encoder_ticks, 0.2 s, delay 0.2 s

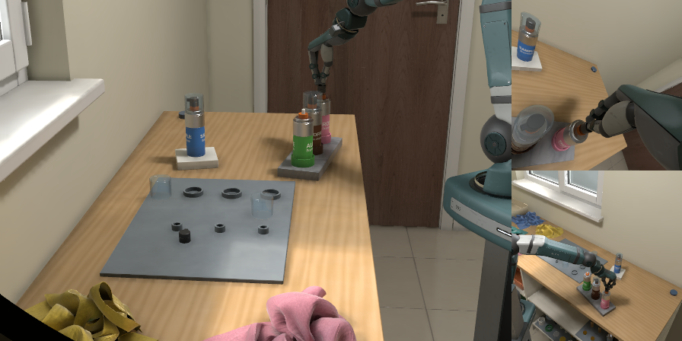R joints 76 4 107 31 0, 196 -503 987, 0 0 -100, 23 -97 0, 0, tips 15 43 124, 24 50 126, 6 52 125. Torso joints 473. Base. Camera 1145 991 1411, -42 -83 -35, -89 46 -1
2918,2099,3268,2403,2049,0,15,43,124,24,50,126,6,52,125,473,0,0,2048

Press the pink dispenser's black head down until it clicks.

2920,2109,3281,2382,2048,0,16,50,122,23,47,124,7,49,124,473,0,0,2048
